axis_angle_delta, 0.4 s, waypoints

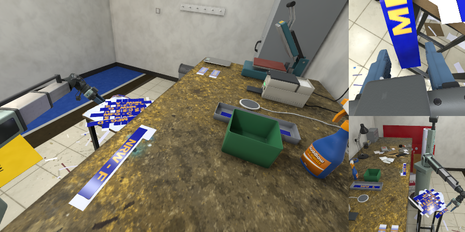R 749 -433 783, -23 -67 -71, -97 12 21, 52. Camera -271 -502 1385, 74 -34 -58, -36 -93 10

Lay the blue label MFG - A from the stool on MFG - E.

position: -0.3 -0.9 -0.8; rotation: -0.81 -0.58 -0.03 0.5; gripper: 3.0
